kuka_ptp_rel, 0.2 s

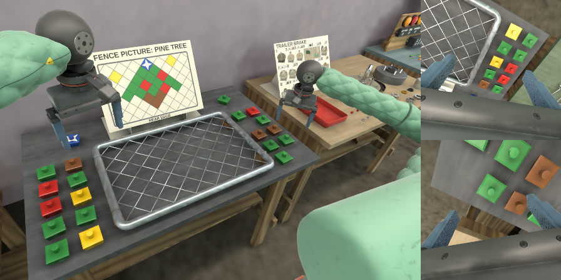R joints 95 96 -78 123 98 -104 88, 502 -594 121, 0 0 -100, 87 50 0, 110. L joints 128 41 -98 110 -57 97 -111, 630 117 332, 0 0 -100, 0 100 0, 110. Torso joints 471. Base. Camera 143 245 710, 53 -55 -65, -67 -73 7

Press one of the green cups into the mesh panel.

R: PTP_REL {A1 -0.58, A2 0.13, A3 -0.38, A4 0.13, A5 -0.40, A6 0.81, A7 -0.09}
R: GRIP(70.0)
L: PTP_REL {A1 -0.42, A2 0.73, A3 -0.13, A4 0.67, A5 -0.50, A6 -0.14, A7 -0.13}
L: GRIP(70.0)
